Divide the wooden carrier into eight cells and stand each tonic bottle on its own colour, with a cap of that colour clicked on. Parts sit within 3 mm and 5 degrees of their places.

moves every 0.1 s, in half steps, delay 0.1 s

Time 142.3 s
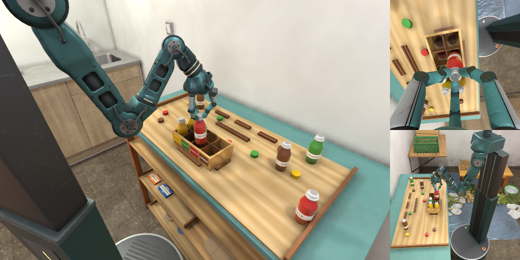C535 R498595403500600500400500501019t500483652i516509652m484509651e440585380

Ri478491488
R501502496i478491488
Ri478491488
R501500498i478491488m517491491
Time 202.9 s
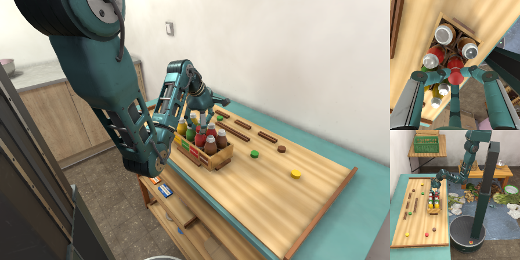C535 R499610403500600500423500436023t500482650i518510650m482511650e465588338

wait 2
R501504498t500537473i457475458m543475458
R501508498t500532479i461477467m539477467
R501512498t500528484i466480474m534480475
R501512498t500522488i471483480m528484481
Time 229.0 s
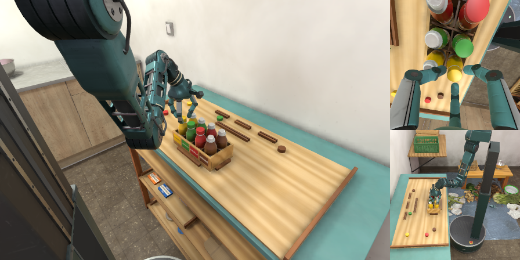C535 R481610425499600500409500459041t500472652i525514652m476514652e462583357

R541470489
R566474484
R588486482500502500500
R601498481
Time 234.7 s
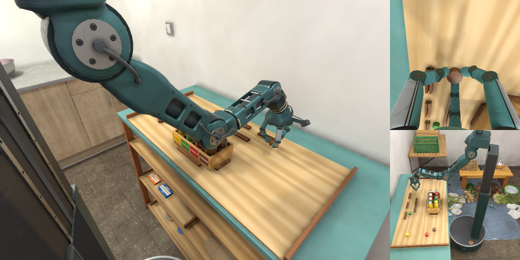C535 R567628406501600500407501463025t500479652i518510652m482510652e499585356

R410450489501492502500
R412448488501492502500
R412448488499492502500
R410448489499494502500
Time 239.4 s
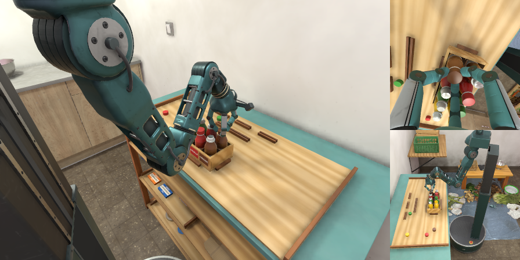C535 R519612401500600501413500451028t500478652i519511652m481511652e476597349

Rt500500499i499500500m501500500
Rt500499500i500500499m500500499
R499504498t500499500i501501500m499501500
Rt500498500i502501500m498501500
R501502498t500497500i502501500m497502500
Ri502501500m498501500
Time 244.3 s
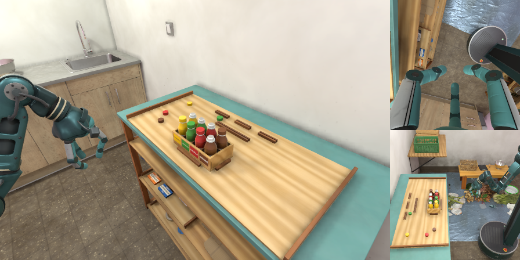C535 R416602358500600501413500450040t500472653i525514652m476514653e377594313

R502504506 B501500542
R498502499500498500500 B500500553
R498500492 B499500562
B499500569
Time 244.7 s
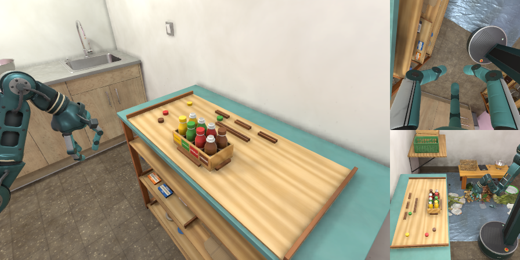C535 R404603370500600500421499438040t500472653i525514652m476514653e371594318

R502496485 B500500573
B500500573
B500500571
B500500566
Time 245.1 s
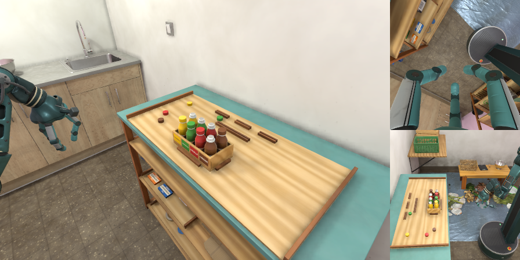C535 R384602379500600500435500424040t500472653i525514652m476514653e363594322

B500500557
B500500547
B500500535
R505500495 B500500522
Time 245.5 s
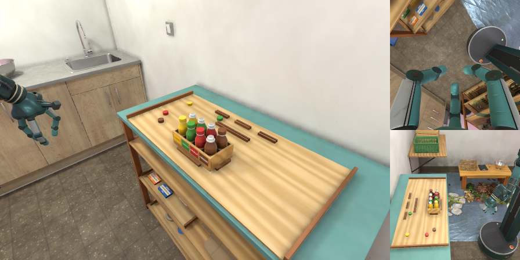C535 R364602386500600500449500414040t500472653i525514652m476514653e354594326

hold
B505500500
R504502499 B514500499
B524500499
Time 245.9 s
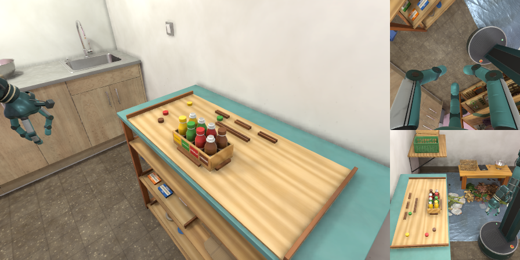C535 R360602387500600500453500412040t500472653i525514652m476514653e352594327

B533500499
B541500499
B549500499
B555500499
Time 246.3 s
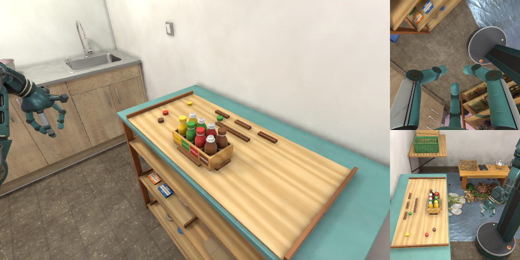C535 R368602398500600500453500412040t500472653i525514652m476514653e360594338

B560500499
B563500499
B567500500
B569500500
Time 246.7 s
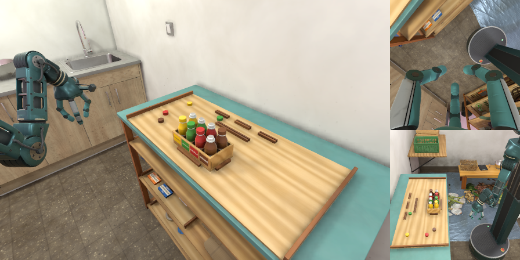C535 R383602419500600500452500412040t500472653i525514652m476514653e375594359

B568500500
B567500500
B564500500
B561500500
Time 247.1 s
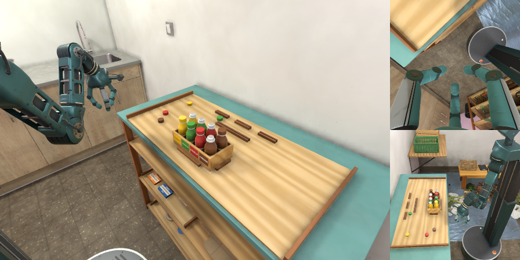C535 R401603444499600500453500412040t500472653i525514652m476514653e392594384

B556500500
B550500500
B543500500
B535500500
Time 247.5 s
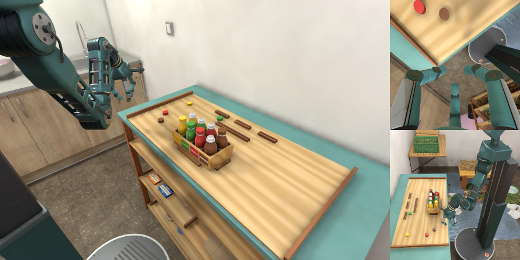C535 R416603464499600500452500412040t500472653i525514652m476514653e406594405

B526500500
B517500500
hold
hold
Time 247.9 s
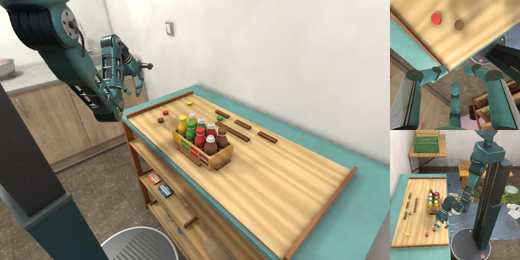C535 R423603475499600500452499412040t500472653i525514652m476514653e413594415

hold
hold
hold
hold
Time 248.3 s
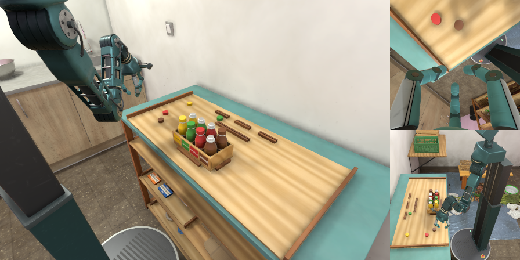C535 R422602474500600500452500412040t500472653i525514652m476514653e413594415

R512510505500508500500
R519520509500516500500
R532536518500530500500
R549550528500544500500
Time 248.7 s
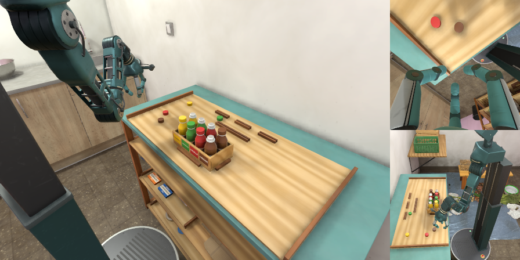C535 R425605475499600500447500415040t500472653i525514652m476514653e413594414

R561562535500552500500
R568566538499556498500
R568566536499556498500
R564566537499556498500
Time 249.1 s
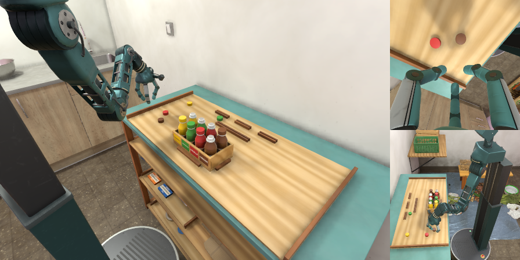C535 R437617482499600499420499440040t500472653i525514652m476514653e416593416

R559564534501554498500
R553560529502546499500
R539546521502532499500
R522530513501518498500
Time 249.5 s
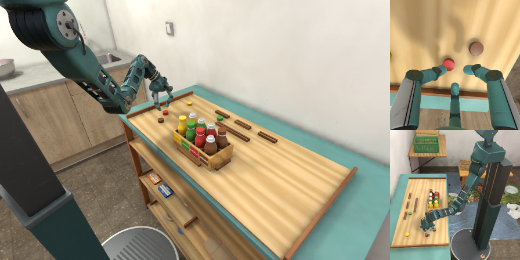C535 R450632490499600499403499475040t500472653i525514652m476514653e421589423

R508514506499508498500
R500504500500502500500
hold
hold
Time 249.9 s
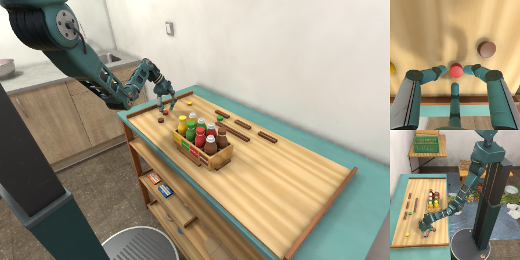C535 R453636491500600499401500484040t500472653i525514652m476514653e422587425

hold
hold
R498500501
R498498501
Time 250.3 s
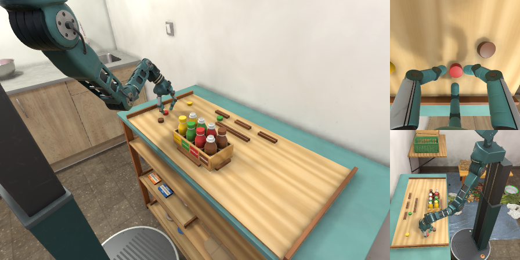C535 R453636491500600500401500484040t500472653i525514652m476514653e422587425

R498498501
hold
hold
hold
R499514498t500505500i496497500m504497500
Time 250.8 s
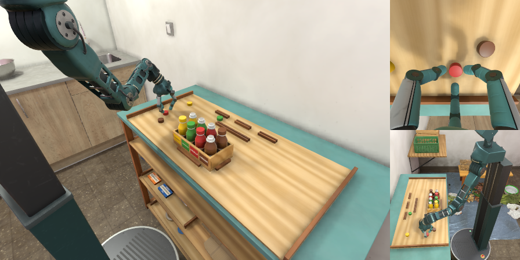C535 R452636491500600500401500484040t500472653i525514652m476514653e422587425

R499528496
R499526496t500505500m505497500
R499514498502500499500t500505500i495497500m505497500
R502506499t500505500m505497500
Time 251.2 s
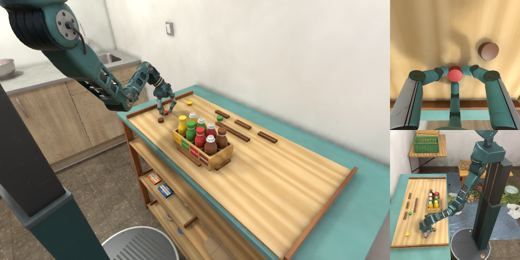C535 R452640491500600500401500484032t500476653i521512653m479512653e422588424

Rt500501499i499499499m501499499
R500500500t500506497i492495496m509495496
Rt500512494i484491491m516491491
Rt500517492i479488488m521488488
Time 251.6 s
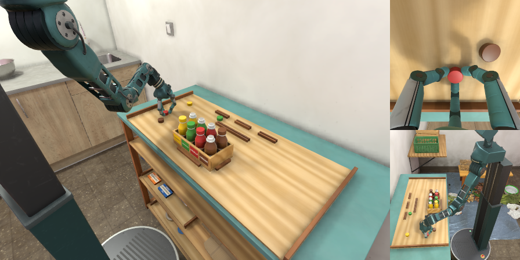C535 R452640491500600500401500483027t500478652i520511652m481511652e422588423

Rt500516493i480489489
Rm519489489
R502498499
R505488495t500515493
R510476485
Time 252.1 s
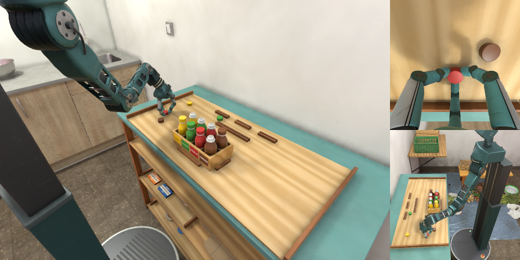C535 R452640491500600500401500483026t500480652i519511652m482510652e422588423

R526462464
R541454444500502500500
R550450431
R553450428498502501500
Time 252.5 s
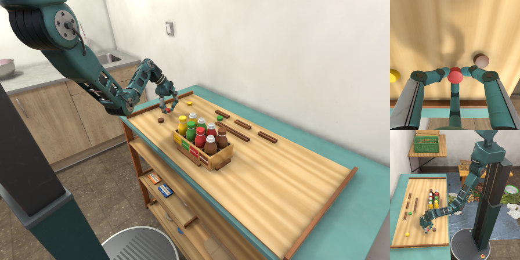C535 R458633484500600501401500484026t500480652i519511652m482510652e423591419

R555452427498504499500
R553452428
R553452426498502501500
R554452425
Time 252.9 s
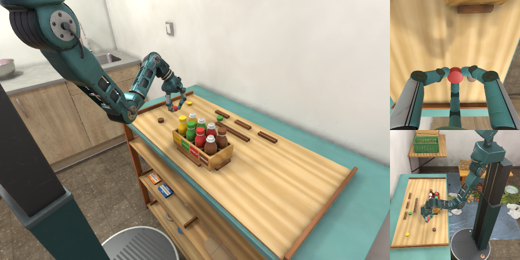C535 R469622468500600500401500486026t500480652i519511652m482510652e427594411

R554452425500502500500
R554452425
R554452425498504501500
R555456427
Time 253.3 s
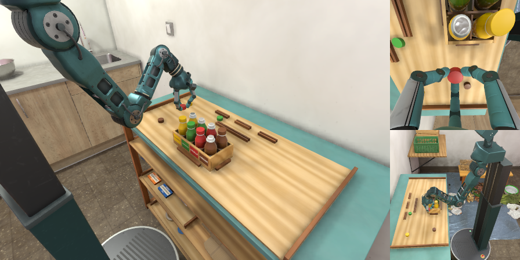C535 R481611451500600501401500487026t500480652i519511652m482510652e434595407

R556470425
R559484420499502498500
R560492416499504498500
R560498416
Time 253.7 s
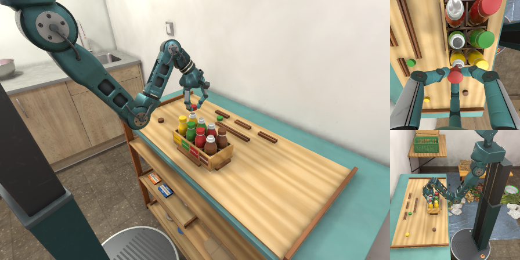C535 R494604434500600500401500489026t500480652i519511652m482510652e441594402

R559500420500502500500
R555502427500504500500
R539504446
R524506467
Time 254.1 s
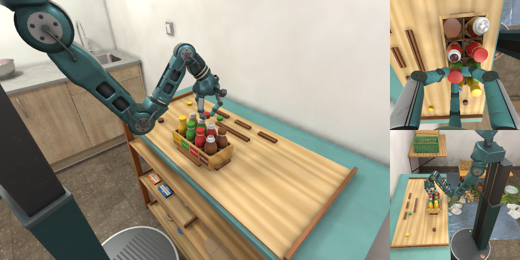C535 R507604417500600501400500492026t500480652i519511652m482510652e448593394

R511504487
R501500498
hold
R500500500
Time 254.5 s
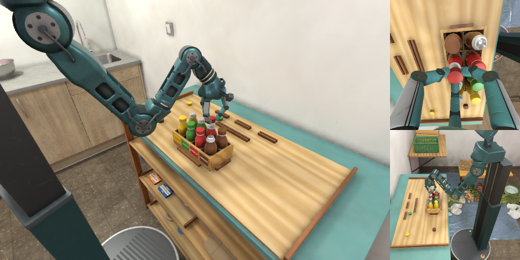C535 R510605412500600500400500492026t500480652i519511652m482510652e449593392

R500502500t500519490i475486485m525486484
R501512502t500533479i461477467m539478466
R501524504t500542467i453473449m547473448
R501528504m547473448
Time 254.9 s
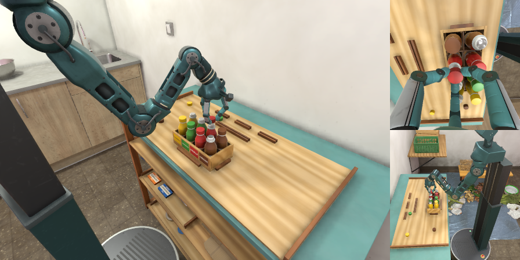C535 R510606412500600500400500492025t500480651i518511651m483510651e448593392

R501526502i453473449
R500526500
R499526498
R500526500
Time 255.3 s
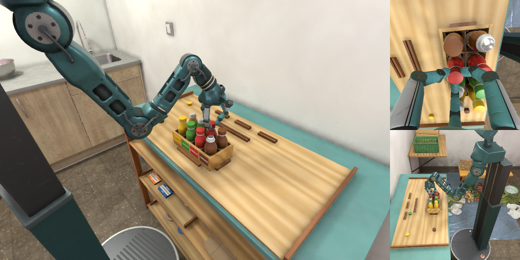C535 R510612413500600500400500492024t500481651i518510651m483510651e445595391

R500532500498500501500
R500532500
hold
hold
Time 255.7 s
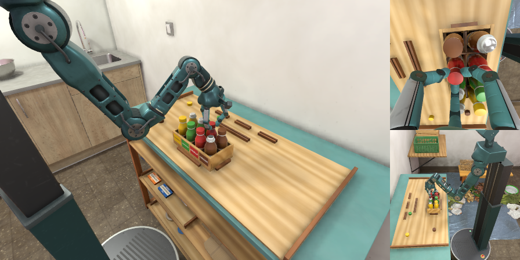C535 R510612413502600500400502492023t500481650i518510650m483510650e444595391

hold
R500524500
R500516500
R500508500
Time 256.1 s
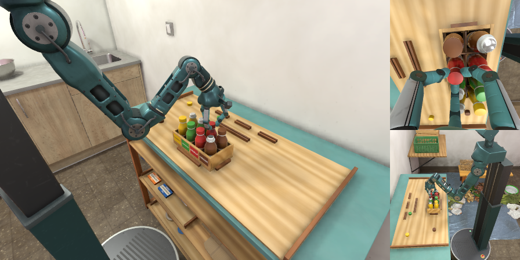C535 R510612413502600500400502492023t500481650i518510650m483510650e444595391

R500500500
R500492500
R500486500
hold
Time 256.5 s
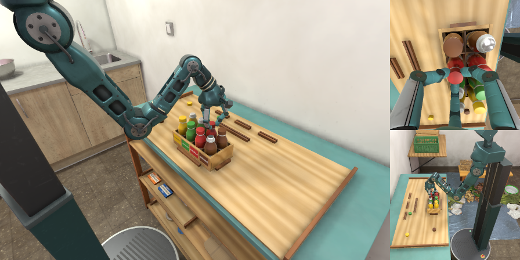C535 R510611413500600500400500492023t500481650i518510650m483510650e445595391

hold
hold
hold
R499502498t500539471i454474454m545474453
R499504496t500535476i458476462m542476461
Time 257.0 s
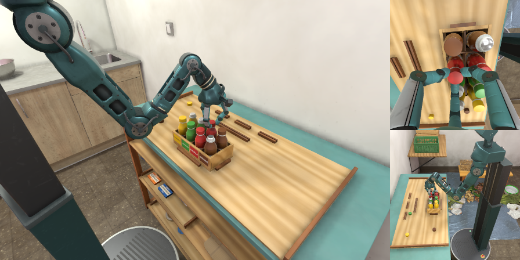C535 R510610413500600500400500492023t500481650i518510650m483510650e446595391

R499508496t500531481i462478470m537478469
R499508498t500526486i468481477m532482477
Rt500520490i474485483m526485483
Rt500515494i480489490m519489490
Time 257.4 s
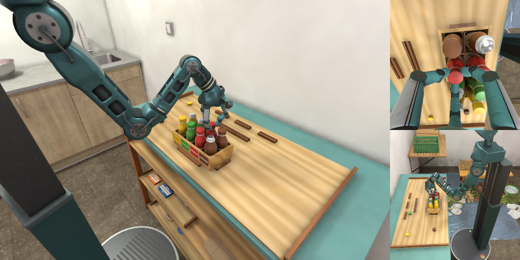C535 R510612412500600500400500492024t500480651i518511651m483510651e445595391

Rt500510496i486492493m514492493
Rt500509497i488493495m512493495
R498504499501500502500t500507497i491495496m509495496
Rt500503499i497498499m503498499
R500504500t500500499i500500499m500500499
Rt500499500i501500500m499500500
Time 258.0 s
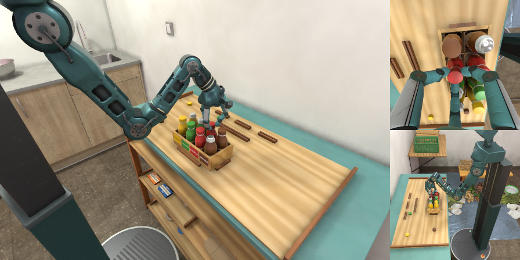C535 R510612412500600500400500492027t500479652i519511652m482511652e445595391

Rt500498500i501501500m499501500
Rt500498500i502501500m499501500
Rt500496500i504502500m496502500
Rt500495500i504502500m495503500
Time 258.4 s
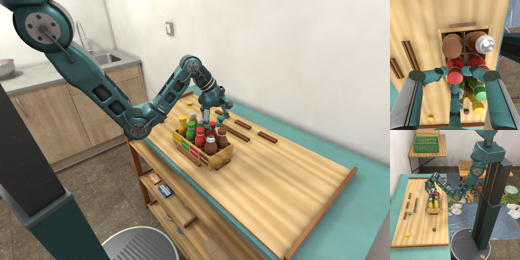C535 R510612412500600500400500492031t500476652i521512652m480512652e445595391

hold
Ri502501501
R500498500
hold
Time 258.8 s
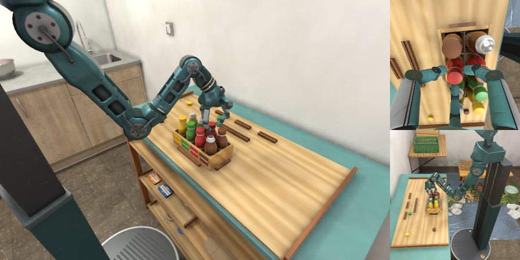C535 R510612412500600500400500492041t500471652i525514652m475514652e445595391

R500496500t500500501
hold
R500496500
R500492500
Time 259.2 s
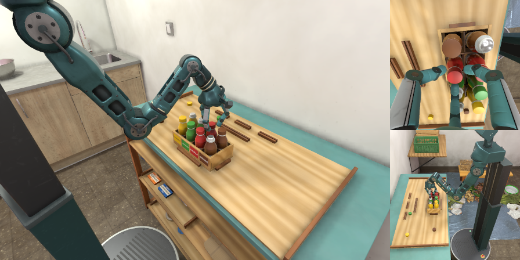C535 R510612412500600500400500492041t500471653i525515653m475514652e445595391

R500488500
R502480506
R504472515
R509470541500504500500
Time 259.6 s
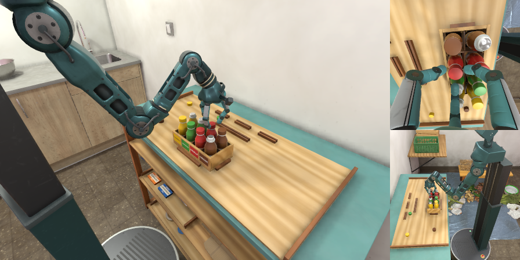C535 R510608413500600500400500492041t500471653i525515653m475514652e447594392

R516476568500506500500
R521502586500508500500
R522530591500508500500
R522546589500506500500
